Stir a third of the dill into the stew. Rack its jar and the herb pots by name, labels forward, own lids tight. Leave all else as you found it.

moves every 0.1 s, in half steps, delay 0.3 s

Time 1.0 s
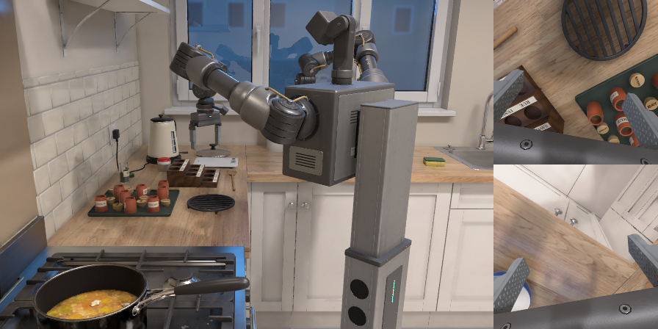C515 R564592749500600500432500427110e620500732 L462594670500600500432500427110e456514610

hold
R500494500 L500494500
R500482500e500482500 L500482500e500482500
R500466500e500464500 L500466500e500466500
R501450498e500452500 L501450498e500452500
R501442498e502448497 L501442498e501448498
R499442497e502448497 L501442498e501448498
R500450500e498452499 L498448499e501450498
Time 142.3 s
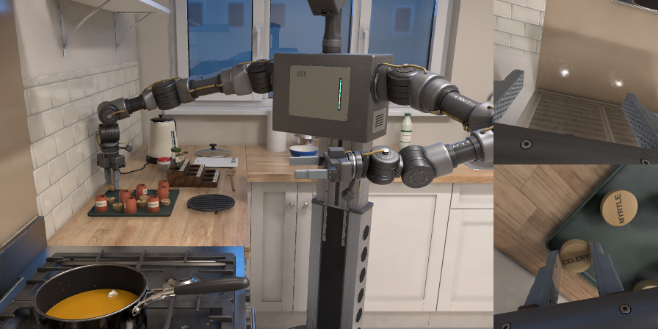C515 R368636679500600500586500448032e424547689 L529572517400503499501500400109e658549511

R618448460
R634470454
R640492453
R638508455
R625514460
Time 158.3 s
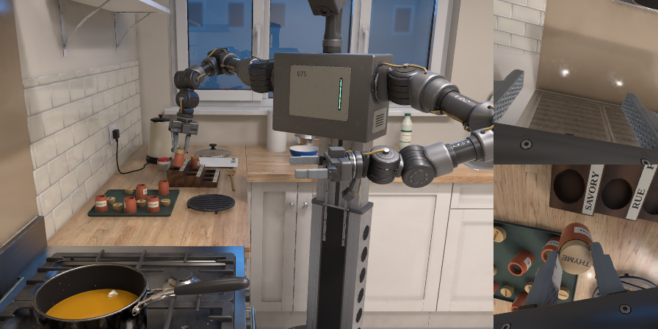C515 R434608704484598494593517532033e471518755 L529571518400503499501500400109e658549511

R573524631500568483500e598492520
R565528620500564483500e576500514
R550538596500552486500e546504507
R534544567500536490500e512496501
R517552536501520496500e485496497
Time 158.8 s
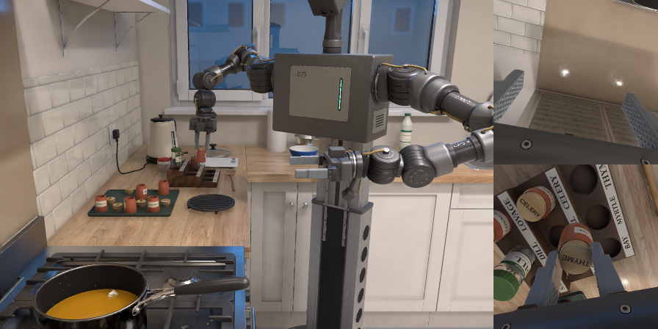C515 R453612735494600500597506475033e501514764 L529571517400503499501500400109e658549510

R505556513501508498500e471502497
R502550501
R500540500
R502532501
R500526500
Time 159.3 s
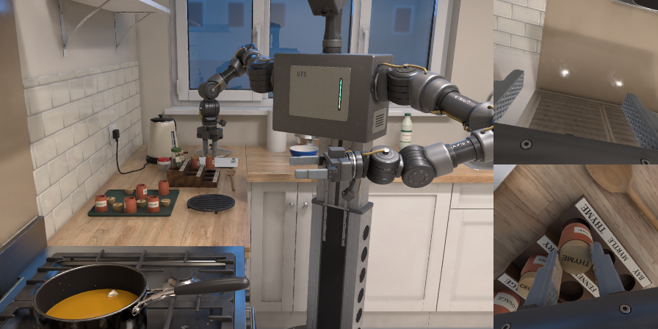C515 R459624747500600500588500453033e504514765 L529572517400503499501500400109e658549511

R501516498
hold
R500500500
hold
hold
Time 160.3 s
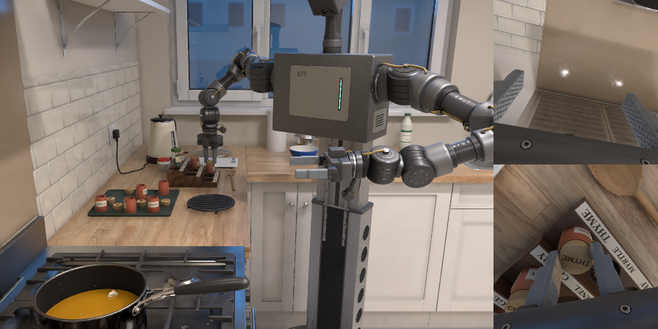C515 R460631747500600500589500453033e501519765 L529571517400503499501500400109e658549511

hold
R500486500
R500462500
R494440488e486434488
R478432465e466428482
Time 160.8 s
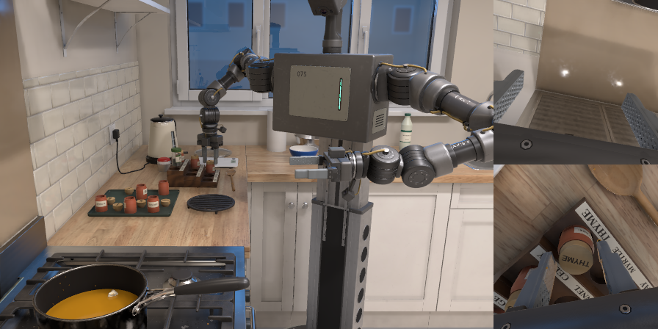C515 R460631747500600500589500453047e501519765 L529571517400503499501500400109e658549511

R457442432
R434466398498502499500
R421488379
R411500372e370530456
R410504374500502500500e369540446
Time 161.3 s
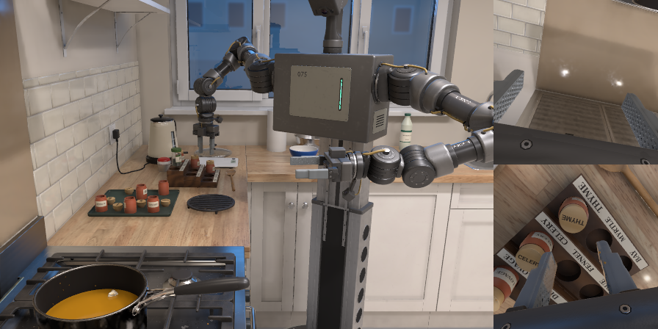C515 R454617739500600501588501453047e496507762 L529572517400503499501500400109e658549511

R407506375e374546439
R407510377e378548427
R403512380500502500500e387552421
R401514383
R397514385
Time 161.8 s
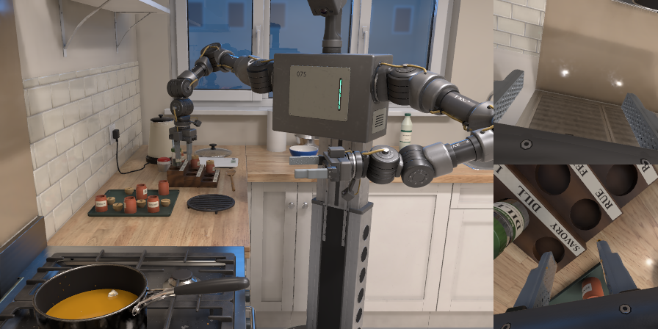C515 R432617709500600500588500452047e466513751 L529571517400503499501500400109e658549511

R397516389501502503500
R394518390501502503500
R392520393
R388520395500502500500e433546368
R387522400e445536362
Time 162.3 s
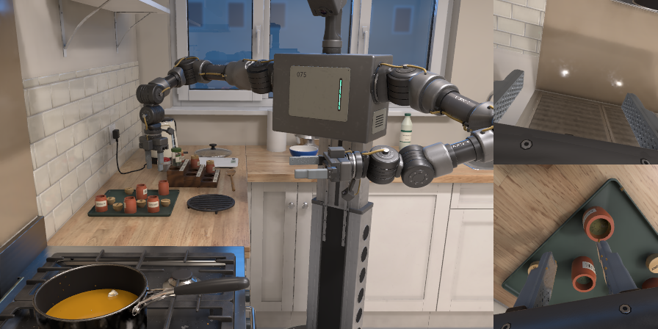C515 R407621681500600500587500450047e440526729 L529571517400503499501500400109e658549510

R390520406e455528354
R407518423e469522366
R431512445e480512389
R456508469e493504429
R478502490501500503500e499500470
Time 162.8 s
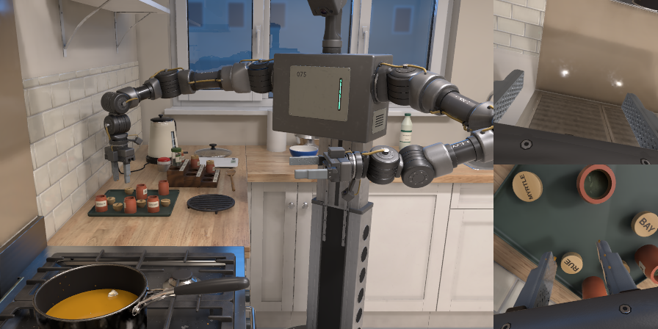C515 R381626656501600500586499449047e424537697 L529572517400503499501500400109e658549511

Re501498496
hold
hold
R501518503
R502536501
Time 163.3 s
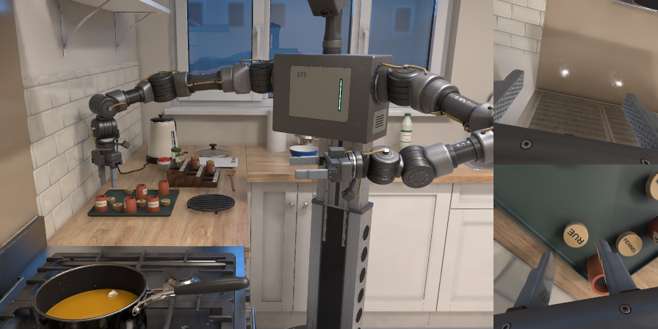C515 R374627650500600500586500449047e422539681 L529571517400503499501500400109e658549510

R502554501
R500560500
R500554500
R500542500499502502500
R500522500
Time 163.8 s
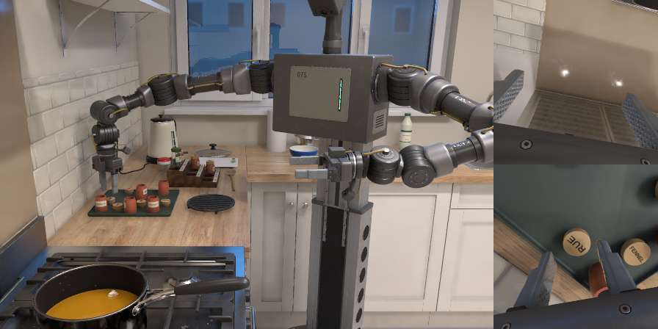C515 R374636650500600500586500449047e422543678 L529572517400503499501500400109e658549510

R502510501500500500473
R501500503500500500500
hold
hold
R500496500
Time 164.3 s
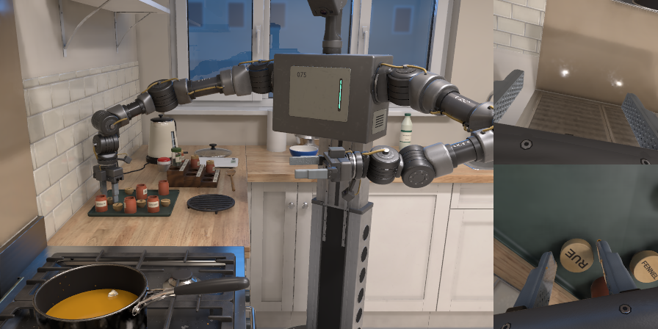C515 R374642650500600500586500449040e422547677 L529571517400503499501500400109e658549510

R502474501
R511446505
R537422523500498500500
R569414545500494500500
R596428564500492500500
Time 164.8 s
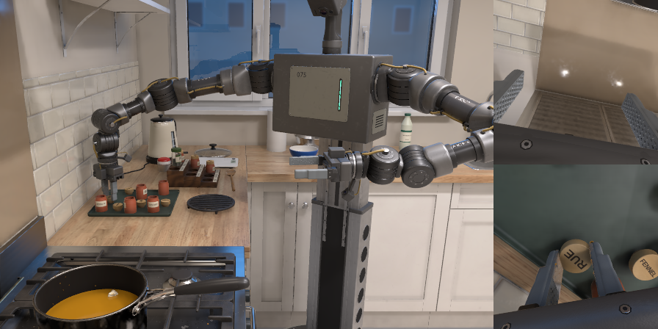C515 R374638651500600500586500449031e422544680 L529572517400503499501500400109e658549510

R608452572501492498500
R593478562499494497500
R568494542499496497500
R535504519
R514504507
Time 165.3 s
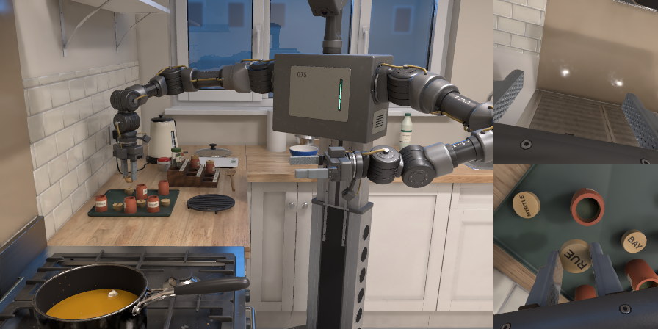C515 R393623663499600500588501453031e427535705 L529571518400503499501500400109e658549510

hold
hold
hold
R500512500500498500500
R501526498
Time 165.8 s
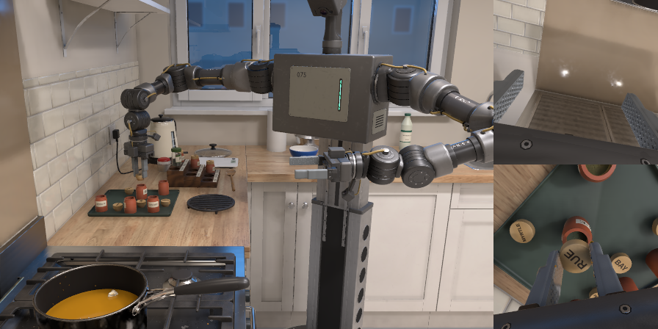C515 R399623667500600500589500454031e431533714 L529572517400503499501500400109e658549510

R501532498
R500530500
R499528502
R499530502
R500532500
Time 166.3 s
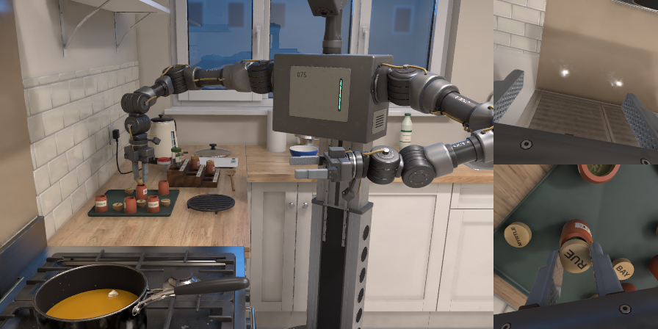C515 R399628667500600500589500455031e430534713 L529572517400503499501500400109e658549510

R500538500
R500540500
R499534502
R499516502
R499496502
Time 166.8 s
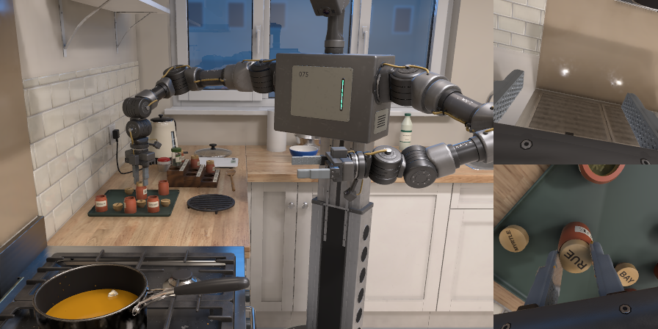C515 R399632667498600500589501454033e430536712 L530571517400503499501500400109e658549510

R499470502
R500446500
R503434499
R504444501
R503466499
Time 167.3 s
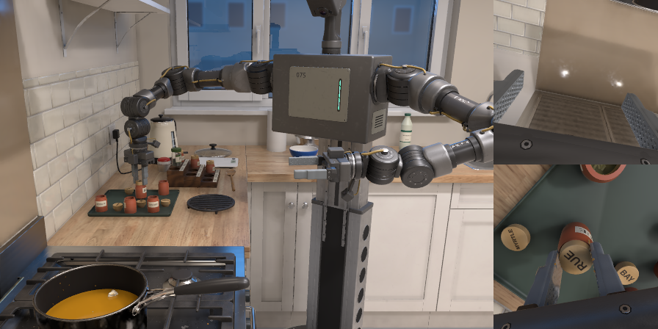C515 R399629667500600500589500455033e430535712 L528572517400503499501500400109e658550510

hold
hold
hold
hold
hold
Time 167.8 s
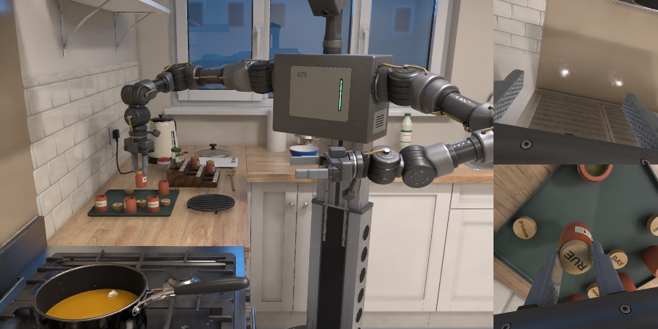C515 R399620667500600500589500455033e431532715 L529571517400503499501500400109e658549511

R514486515
R529470532
R548452557
R567444578500498500500
R585454595
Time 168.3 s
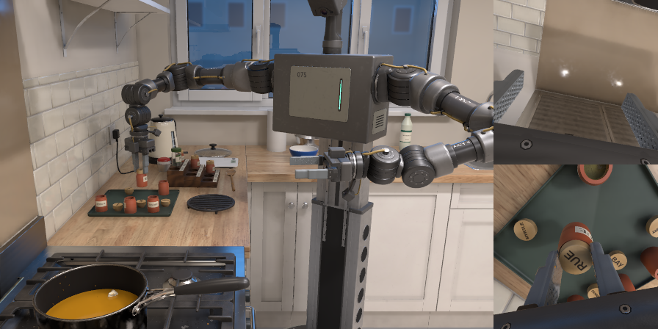C515 R401618668500600500589500455033e431532715 L529572517400503499501500400109e658549511

R595472605e584434597
R599486610499498497500e594418592
R598492612e601420582
R594500607e606440576
R589506600500498500500e604456565
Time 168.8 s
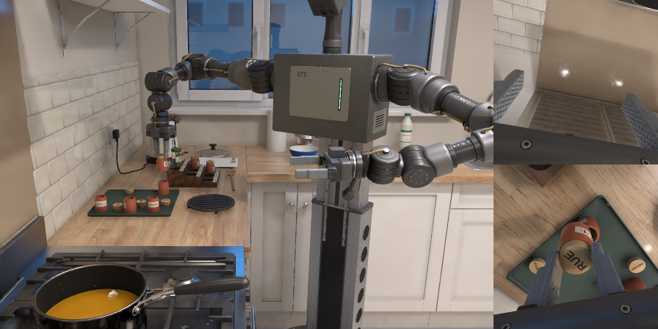C515 R419609689499600500589501455033e446523736 L529571517400503499501500400109e658549510

R570520578e577478544
R548536553
R523550526
R506558509
R499550502
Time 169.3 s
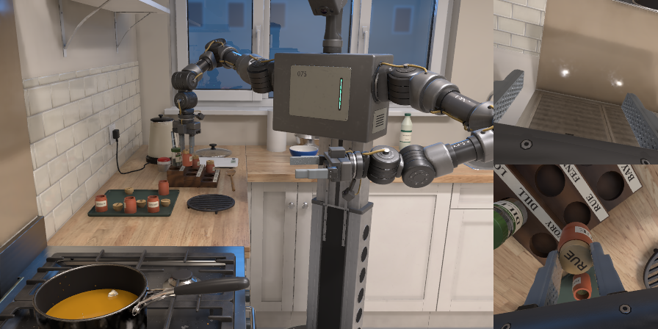C515 R440611712499600500590501457033e470509753 L529571518400503499501500400109e658549510

R499538502
R500528500
R501524498
R501516498
hold
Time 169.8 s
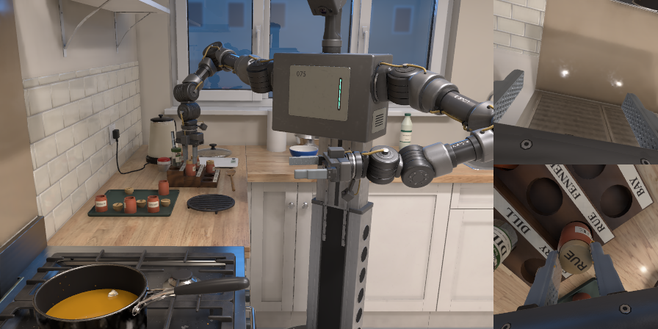C515 R441622714500600500590500457033e469513753 L529572517400503499501500400109e658549511

hold
hold
R498504499500500500514
hold
hold
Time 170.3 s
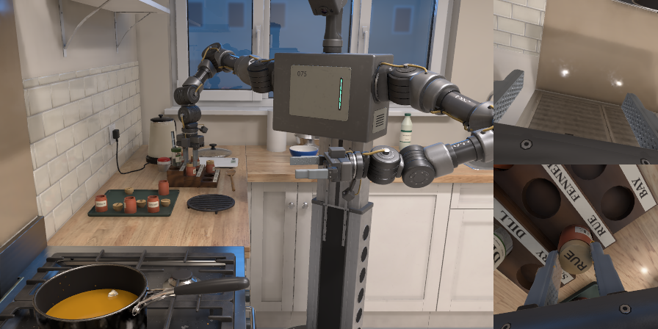C515 R442625714500600500590500457033e467514752 L529571517400503499501500400109e658549511

R499502502
R499498502
R499478502
R496456495500498500500e515484506
R481446472500488500500e496488495
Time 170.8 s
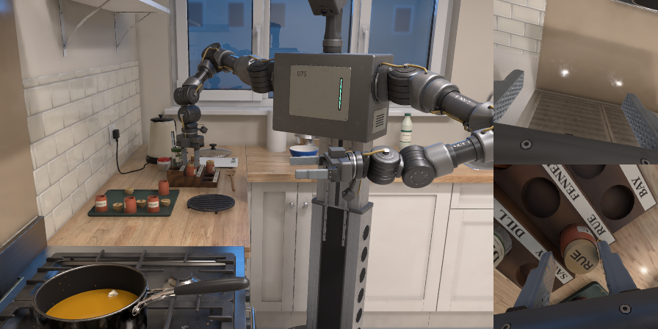C515 R442625714500600500590500457047e467514752 L529572517400503499501500400109e658549511

R462450442500474500500e464502478
R439472412500458500500e425520453
R423496390500448500500e401540432
R413512379501442498500e390552416
R413514376500442500500e396560404
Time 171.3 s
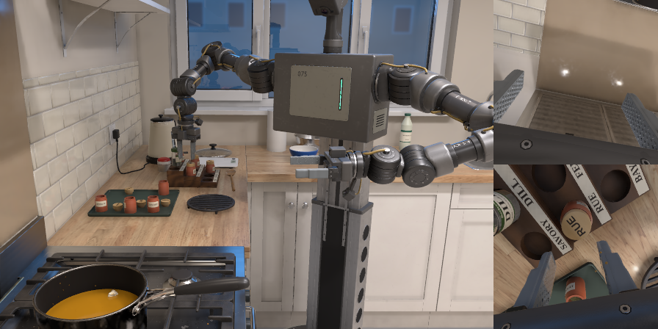C515 R437615707500600500595500467047e466512751 L529571517400503499501500400109e658549511

R415514378500442500500e406560401
R419518378500442500500
R419520378499442502500
R416524379499442502500
R413528379501442503500
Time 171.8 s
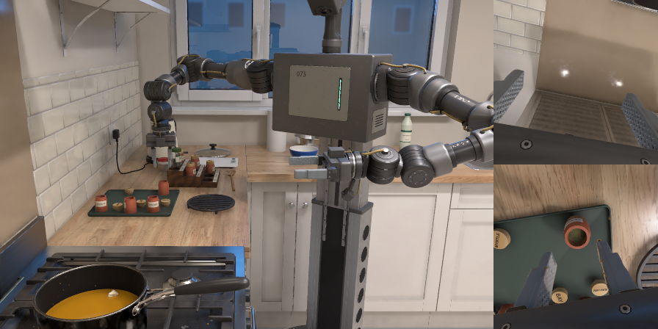C515 R416617679501600500599499515047e442524732 L529572517400503499501500400109e658549510

R417530381502444501500e451542364
R422530388502446501500e461522363
R427526398501450503500e471506370
R441520420501460503500e484502394
R459514447501472503500e490500423
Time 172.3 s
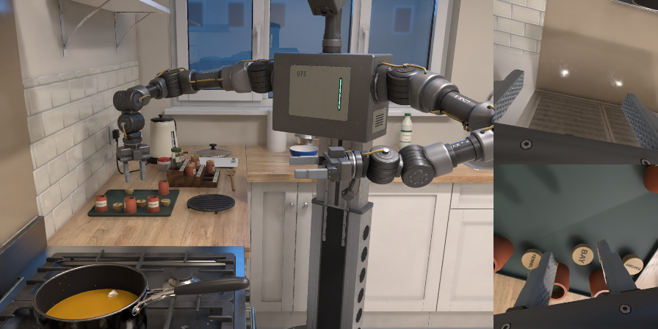C515 R396624649501600500581499559047e426538702 L529571517400503499501500400109e658549511

R477508474499486502500e495498458
hold
hold
hold
hold
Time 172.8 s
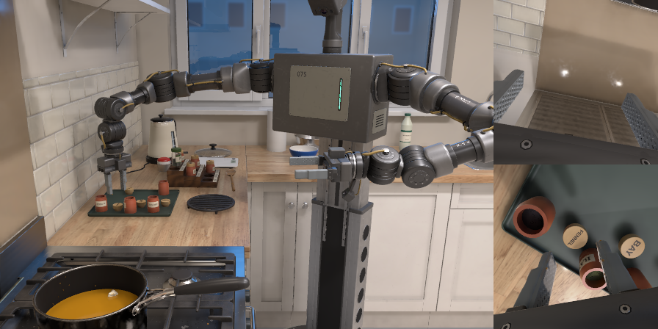C515 R385628634501600500563499578047e421539678 L529572517400503499501500400109e658549511

R502516501
R503534499
R502552501
R502558501
R502554501
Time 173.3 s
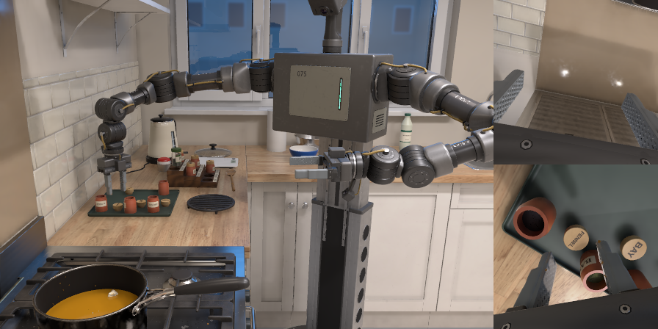C515 R385631635500600500563500578047e421540678 L529572517400503499501500400109e658549511

R500540500
R500522500
R501510498501500503473
hold
R500500500500500500500
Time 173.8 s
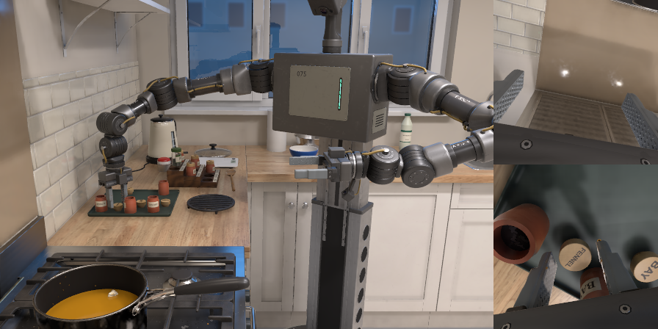C515 R385641635500600500563500578047e422545675 L529572517400503499501500400109e658549511

hold
hold
hold
R500496500
R500476500
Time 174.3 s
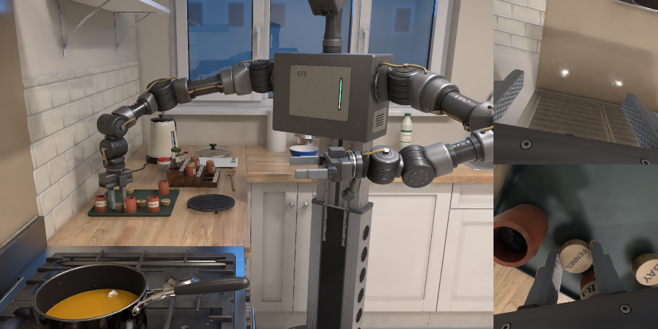C515 R385642635500600500563500578032e422546675 L529571517400503499501500400109e658549511

R502452501
R503428502
R508416513500498500500e497450537
R529424539e499448565
R550442571500496500500e510458602
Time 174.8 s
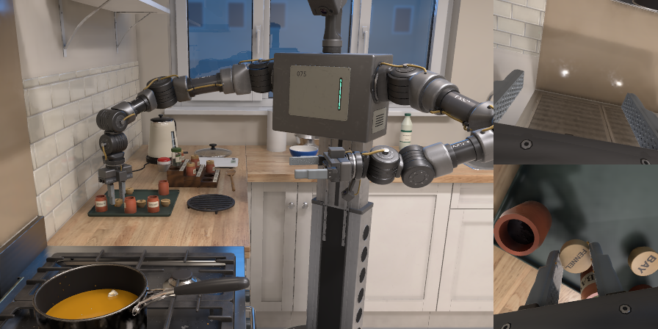C515 R386636635500600500563500578031e422544676 L529572517400503499501500400109e658549511

R570466599501494498500e524474626
R578480615501492498500e536478634
R584492621501492498500
R585500620499492497500
R581506612499492497500
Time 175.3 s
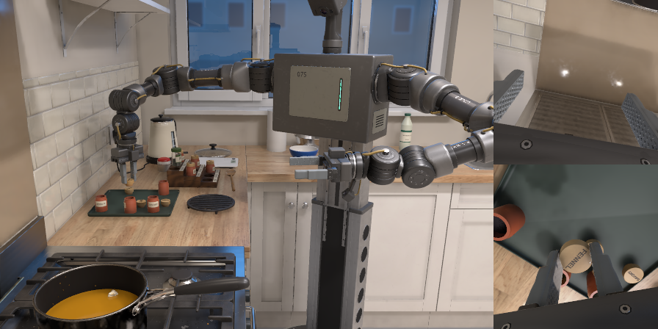C515 R396622649499600500560500580031e424534695 L529572517400503499501500400109e658549510

R573510602
R556510578500496500500
R537508555500496500500
R518504527
R506502509
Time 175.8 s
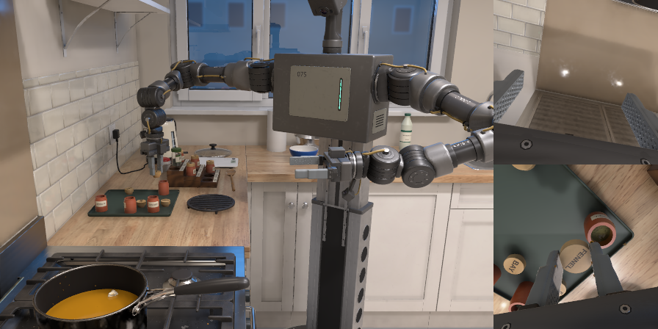C515 R415622675500600500556500583031e436530724 L529571517400503499501500400109e658549510

hold
hold
hold
R500512500
R500524500
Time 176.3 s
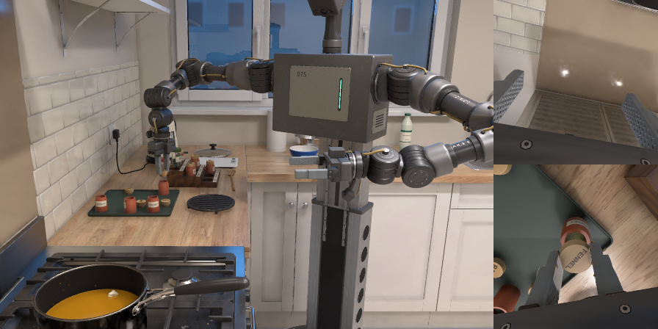C515 R418623680500600500554500584031e441528730 L529572517400503499501500400109e658549511

R500532500
R498528499
R500530500
R500530500
R500534500
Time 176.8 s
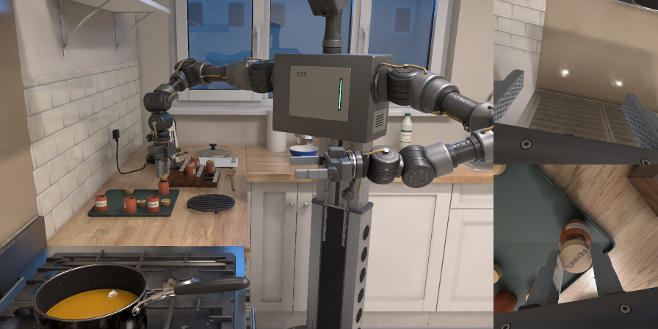C515 R418628680500600500554500584031e440529729 L529572517400503499501500400109e658549511

R500536500
R499538502
R499530502
R498514503
R499494502
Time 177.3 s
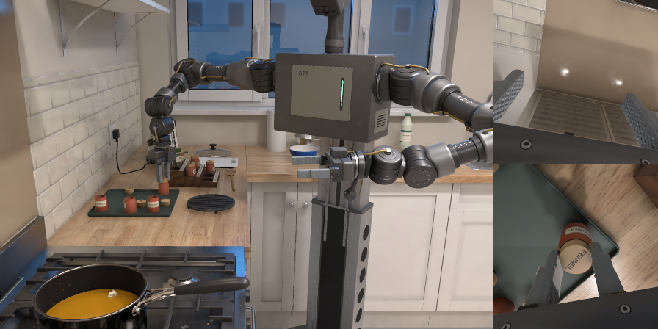C515 R418632680498600500554501584032e438530727 L530571517400503499501500400109e658549511

R499470502
R500446500
R503436499
R504442501
R502466501
